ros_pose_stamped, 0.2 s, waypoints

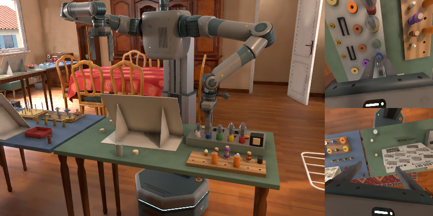R 512 -103 1235, 0 0 -100, 0 100 0, 128. L 371 484 881, 0 0 -100, 97 22 0, 31. Base. Camera 1522 1029 1394, -78 -56 -29, -58 81 -2
right_pose: {position: {x: 0.5117, y: -0.1033, z: 1.2354}, orientation: {x: 0.000, y: -1.000, z: 0.001, w: 0.001}}
right_gripper: {position: 0.1280}
left_pose: {position: {x: 0.3712, y: 0.4845, z: 0.8808}, orientation: {x: -0.623, y: -0.782, z: 0.001, w: 0.002}}
left_gripper: {position: 0.0307}
base: {forward: 0.0000, left: 0.0000, turn_left: 0.000}

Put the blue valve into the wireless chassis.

right_pose: {position: {x: 0.5120, y: -0.1031, z: 1.2354}, orientation: {x: 0.000, y: -1.000, z: 0.000, w: 0.000}}
left_pose: {position: {x: 0.3716, y: 0.4846, z: 0.8816}, orientation: {x: -0.623, y: -0.782, z: 0.000, w: 0.001}}
left_gripper: {position: 0.0417}
base: {forward: 0.0000, left: -0.0002, turn_left: -0.001}
